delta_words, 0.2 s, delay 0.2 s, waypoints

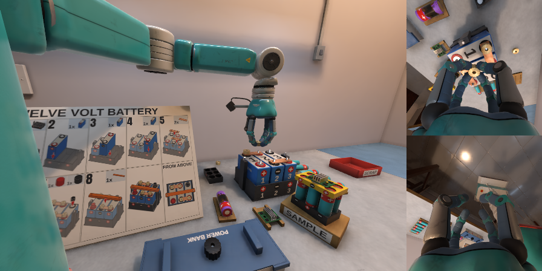R 457 -4 -172, 0 100 0, -99 0 -16, 31, tips 0 -23 124, 22 0 123, 0 22 123, -22 0 123. L 168 121 397, 0 100 0, -56 0 83, 16, tips 0 15 122, 15 0 122, 0 -15 122, -15 0 122. Base. Head 46 14. Camera 279, 0 25 97, 100 0 0

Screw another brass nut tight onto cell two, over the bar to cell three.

R right 0 tipaway 0t500501500i500500501m500501500r500500500 L right 39 up 1 near 29 ccw 26 close 14t500488493i482501490m500516492r519501489 B500500501
